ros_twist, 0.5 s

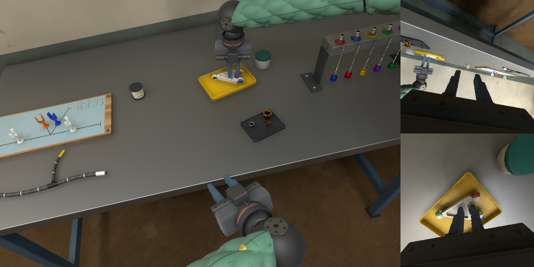R 908 -576 30, 0 0 -100, -82 -57 0, 15. L 662 -183 93, 84 -32 -44, 36 93 0, 32. Camera 455 40 670, 46 -42 -78, -76 -64 -11

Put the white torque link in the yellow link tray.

right_twist: {linear: {x: -0.004, y: 0.002, z: 0.037}, angular: {x: 0.00, y: 0.00, z: 0.00}}
right_gripper: {position: 0.019}
left_twist: {linear: {x: 0.000, y: 0.000, z: 0.000}, angular: {x: 0.00, y: 0.00, z: 0.00}}
left_gripper: {position: 0.032}
